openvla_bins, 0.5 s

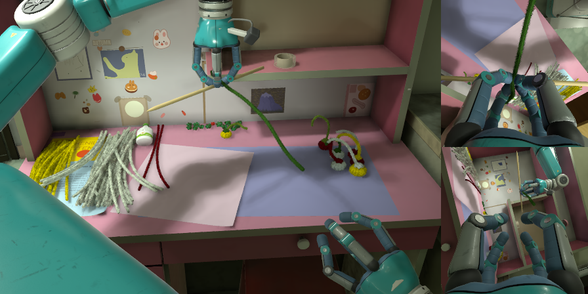R 168 122 622, -57 -60 56, 72 -70 -1, 30, tips 0 -22 123, 22 0 123, 0 22 123, -22 0 123. L -6 -126 820, 2 86 52, 0 52 -86, 1, tips 0 5 120, 9 0 120, 0 -9 120, -11 0 121. Camera 582, -2 -85 -52

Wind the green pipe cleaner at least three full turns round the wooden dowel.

122 114 127 126 132 127 60 128 128 128 128 128 128 128 128 128 128 128 128 128 128 128 128 128 128 0 128 128 128 128 128 128 128 128 128 128 128 128
